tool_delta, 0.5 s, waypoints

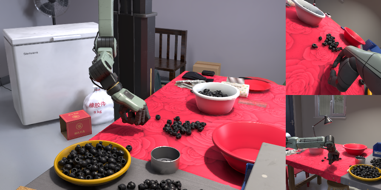R -28 598 1191, 4 100 5, 95 -2 -32, 3, tips 22 38 128, 24 69 131, 8 52 80, -13 50 71. Camera 619, 0 36 93, 100 0 0

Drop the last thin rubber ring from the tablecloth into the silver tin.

R469531430492467517498t500501500i500499500m500500500r500499500
